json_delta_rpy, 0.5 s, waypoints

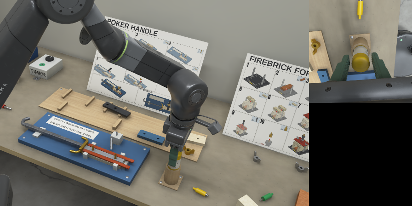R 134 -574 104, 0 0 -100, -82 58 0, 43. Base. Camera -494 -298 772, 77 -24 -59, -23 -97 10

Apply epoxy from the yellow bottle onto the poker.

{"arm": {"position": {"x": 0.1, "y": 0.6, "z": -7.6}, "grip": 0.36}, "base": {"forward": 0.1, "left": 0.1, "turn_left": 0.0}}
